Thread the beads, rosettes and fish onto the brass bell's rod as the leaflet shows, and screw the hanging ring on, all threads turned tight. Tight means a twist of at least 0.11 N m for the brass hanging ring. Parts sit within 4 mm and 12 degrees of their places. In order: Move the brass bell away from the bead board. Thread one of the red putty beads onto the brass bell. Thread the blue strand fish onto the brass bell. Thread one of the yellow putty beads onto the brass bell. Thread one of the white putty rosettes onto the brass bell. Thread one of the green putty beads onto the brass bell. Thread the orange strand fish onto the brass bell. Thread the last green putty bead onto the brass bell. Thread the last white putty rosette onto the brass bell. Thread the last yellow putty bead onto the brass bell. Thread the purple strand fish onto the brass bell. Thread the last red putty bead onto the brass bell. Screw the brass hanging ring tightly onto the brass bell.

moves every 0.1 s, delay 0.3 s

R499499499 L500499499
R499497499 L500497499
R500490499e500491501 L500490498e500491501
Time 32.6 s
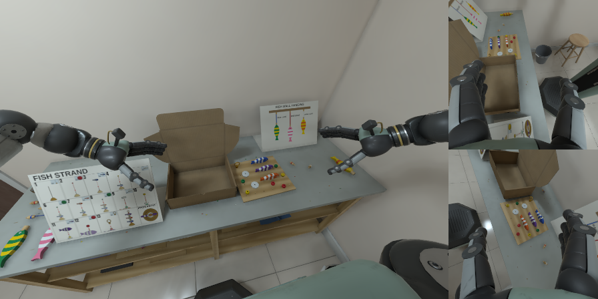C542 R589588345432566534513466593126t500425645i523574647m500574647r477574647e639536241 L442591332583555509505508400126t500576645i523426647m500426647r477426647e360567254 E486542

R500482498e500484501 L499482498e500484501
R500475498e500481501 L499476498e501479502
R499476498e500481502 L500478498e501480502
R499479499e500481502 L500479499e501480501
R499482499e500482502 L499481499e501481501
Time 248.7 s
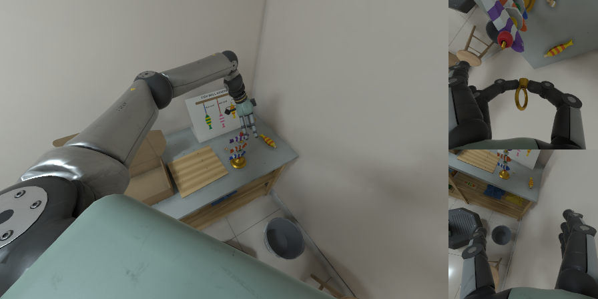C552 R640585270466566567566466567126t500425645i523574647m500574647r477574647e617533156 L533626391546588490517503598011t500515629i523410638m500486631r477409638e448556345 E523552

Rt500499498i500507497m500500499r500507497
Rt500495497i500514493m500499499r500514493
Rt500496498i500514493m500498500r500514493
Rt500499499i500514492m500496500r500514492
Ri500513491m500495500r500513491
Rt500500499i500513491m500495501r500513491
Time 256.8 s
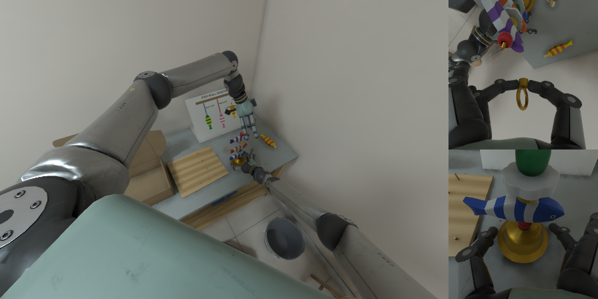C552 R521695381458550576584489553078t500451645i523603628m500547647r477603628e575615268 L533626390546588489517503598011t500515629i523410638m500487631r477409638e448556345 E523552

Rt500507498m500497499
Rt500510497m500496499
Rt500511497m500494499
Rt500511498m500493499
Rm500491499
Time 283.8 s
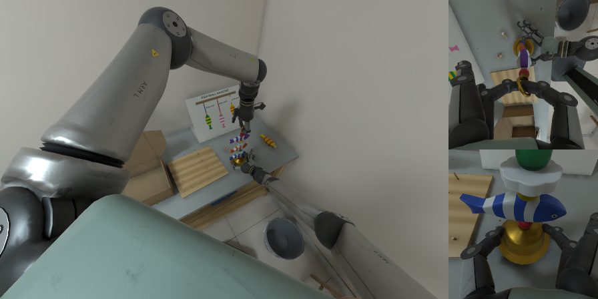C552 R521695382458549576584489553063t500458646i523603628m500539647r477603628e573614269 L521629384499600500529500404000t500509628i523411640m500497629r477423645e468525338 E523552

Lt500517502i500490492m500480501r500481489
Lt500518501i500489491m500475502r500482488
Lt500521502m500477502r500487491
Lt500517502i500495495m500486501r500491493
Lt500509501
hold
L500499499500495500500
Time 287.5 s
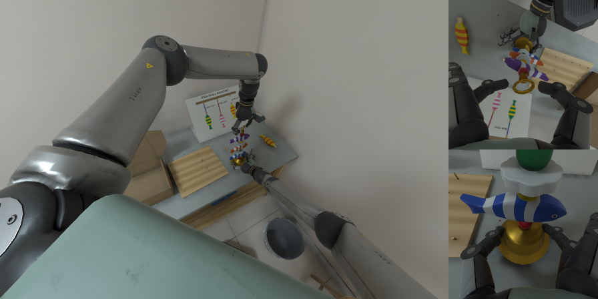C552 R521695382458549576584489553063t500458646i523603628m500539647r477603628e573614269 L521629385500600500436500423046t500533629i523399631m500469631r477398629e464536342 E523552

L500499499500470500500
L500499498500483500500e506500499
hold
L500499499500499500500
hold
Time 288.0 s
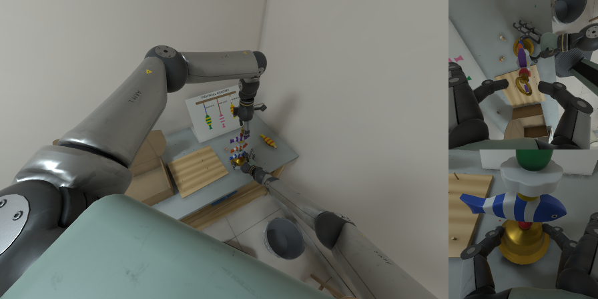C552 R521695382458549576584489553063t500458646i523603628m500539647r477603628e574614269 L521629384500600500521500402046t500533629i523399631m500469631r477398629e463540343 E523552

hold
Lt500494500i500498498m500504500
Lt500493500m500505500
Lm500505500
Lt500495500m500505500
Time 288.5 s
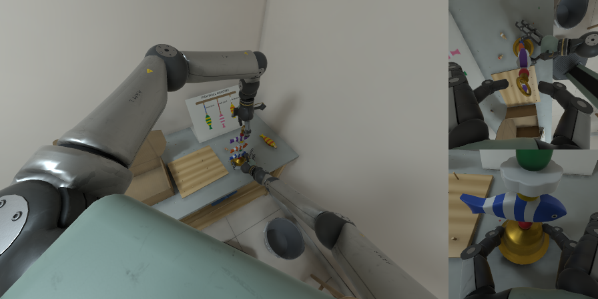C552 R521695382458549576584489553063t500458646i523603628m500539647r477603628e573614269 L521629385500600500524500403045t500532629i523399631m500470631r477398629e463540343 E523552

Lm500505500
Lm500505500
Lt500498500m500505500
Lt500497500m500505500
Lt500497500m500505500
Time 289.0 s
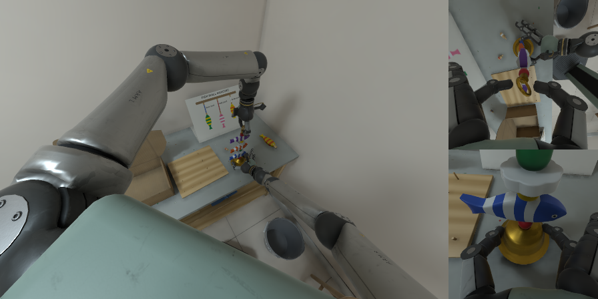C552 R521695382458549576584489553063t500458646i523603628m500539647r477603628e573614269 L521629385500600500523500403030t500525629i523400631m500478631r477398629e463540343 E523552

Lt500496500m500505500
Lt500496500m500505500
Lt500496500m500505500
Lt500496500m500505500
Lt500496500m500505500
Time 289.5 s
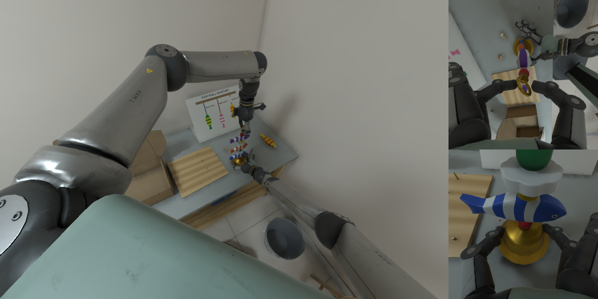C552 R521695382458549576584489553063t500458646i523603628m500539647r477603628e573614269 L521629385500600500523500403020t500522629i523400631m500484631r477398629e463540343 E523552

Lt500495499m500505500
Lt500498499m500501500
Lt500496497i500499499m500507496r500501501
Lt500493495i500502502m500513491r500504504
L500500498500504500500t500496497i500506505m500509495r500508506
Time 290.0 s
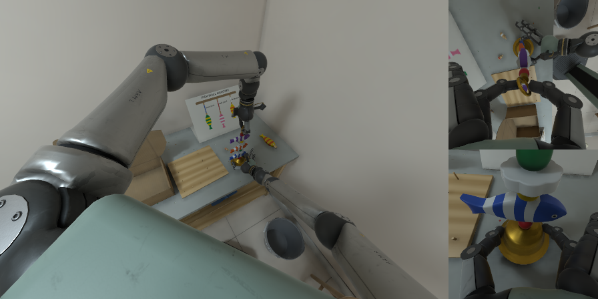C552 R521695382458549576584489553063t500458646i523603628m500539647r477603628e573614269 L521629385500600500523500403010t500517630i523400631m500490631r477398629e463540343 E523552

L499499499500512500500t500497498i500507506m500504498r500507506
L499499499500525500500t500495499i500507505m500504500r500506505
L500499499500539500500i500505504m500503500r500507505
L500499499500549500500t500499502i500490492m500498504r500492493
L500499499500554500500t500496502
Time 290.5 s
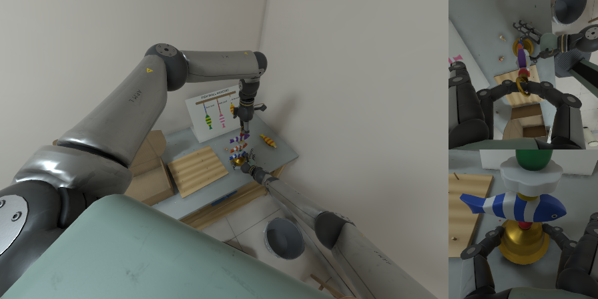C552 R521695382458549576584489553063t500458646i523603628m500539647r477603628e573614269 L521629384499600500503500400000t500513627i523407637m500498626r477405636e463539342 E523552

L500500499500555500500t500495501r500490492e504489497
L500501499500555499500t500495500
L500501499500557499500t500495500e506487496
L500501499500557500500t500496497i500501500m500507496r500501501
L500501499500556500500t500492494i500504503m500514491r500504504e505496498
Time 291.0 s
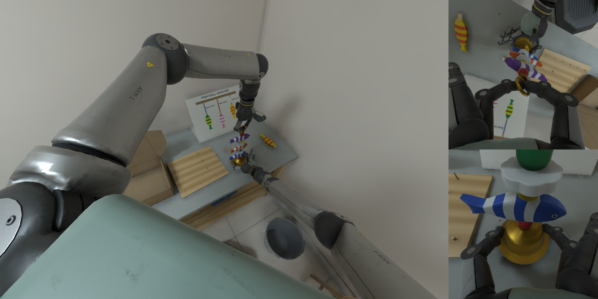C552 R521696382458549576584489553063t500458646i523603628m500539647r477603628e573615270 L521629384499600500424500435000t500511629i523398630m500496630r477398629e464535342 E523552

L501501499500556500500t500488491i500506505m500519486r500508506e502502500
L500500499500556500500t500489492i500506505m500518487r500507506
L500500498500555500500i500506505r500506505e503499499
L500500498500557500500i500507505r500507505e502502500
L499500498500557500500i500507504e502502500
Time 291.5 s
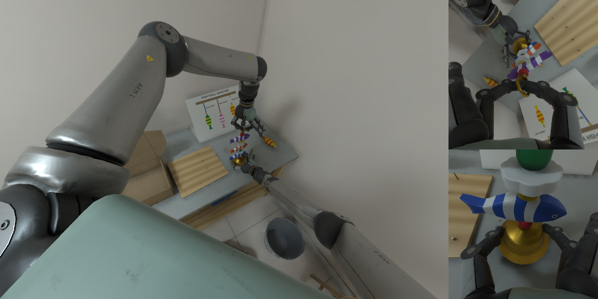C552 R521696382458549576584489553064t500458646i523603628m500539647r477603628e573614269 L521630384500600501411500545000t500509628i523403634m500497629r477404635e465529340 E523552

L499500498500557500500i500507504e503502500
L499500498500557500500i500507504r500505503e504502500
L499500499500556500500i500507504r500505503e505500499
L499500499500556500500i500507504r500505503e504503500
L499500498500556500500i500506503r500504502
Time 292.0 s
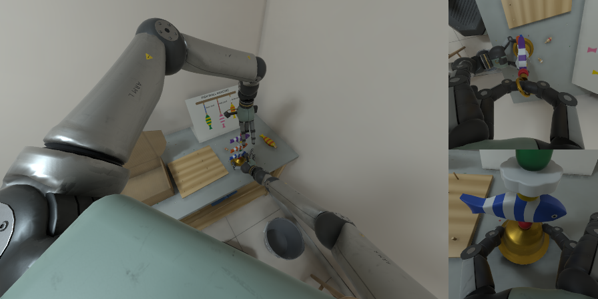C552 R521696382458549576584489553063t500458646i523603628m500539647r477603628e573614269 L520630384501600500498500600000t500509628i523413640m500497629r477411640e464529340 E523552

L499500499500556500500i500505502e504501499
L499500499500556500500r500502501e504504500
L500499499500557500500r500503501e503506501
L500499499500556500500e503506501
L500500499500555500500r500503501e504504500
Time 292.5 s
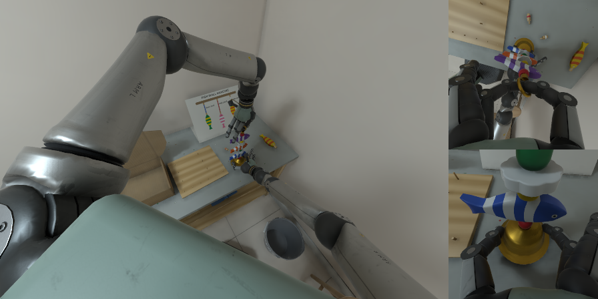C552 R521695382458549576584489553064t500458646i523603628m500539647r477603628e573614269 L520630384500600499587500549000t500509628i523422645m500497629r477417643e465528340 E523552

L500500499500557500500r500503501e505502499
L500499499500556500500e504501499
L500499499500556500500
L500500499500554500500
L500499498500544500500
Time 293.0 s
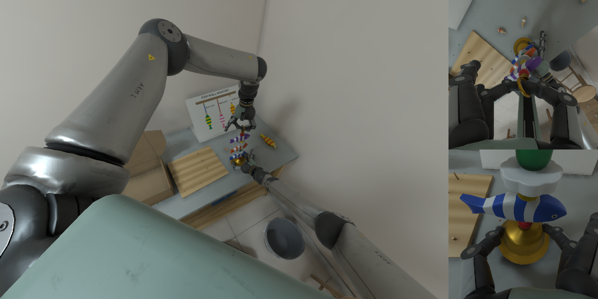C552 R521695382458549576584489553063t500458646i523603628m500539647r477603628e573614269 L520629384499600500585500448000t500509628i523423645m500497629r477422645e466529340 E523552

L500499498500532500500
L499500499500517500500
L499499499500507499500
hold
L499500499500500500500
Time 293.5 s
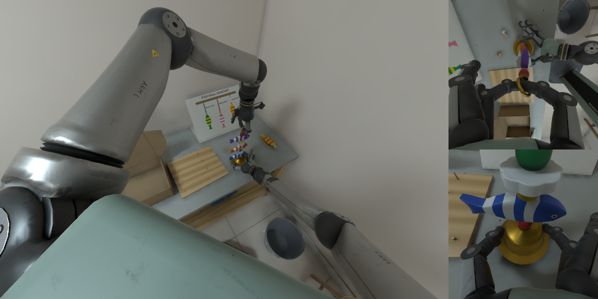C552 R521695382458549576584489553063t500458646i523603628m500539647r477603628e573614269 L521630384499600500530500405000t500508628i523423645m500497629r477422645e468524338 E523552

hold
hold
Lt500492494i500497499m500514490r500498499
Lt500504500i500489494m500498498r500489494
Lt500518502i500482490m500480501r500483490
Lt500521502i500484490m500475502r500481488
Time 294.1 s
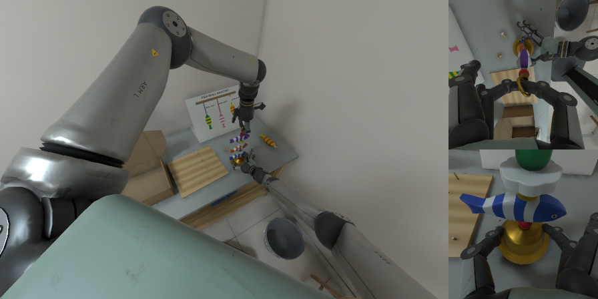C552 R521695382458549576584489553064t500458646i523603628m500539647r477603628e573614269 L521630384499600500529500404000t500508628i523423645m500497629r477422645e468524338 E523552

Lt500521502i500487491m500477502r500484489
Lt500516502i500490492m500486501
Lt500508501
Li500497497
L500499499500496500500t500501500
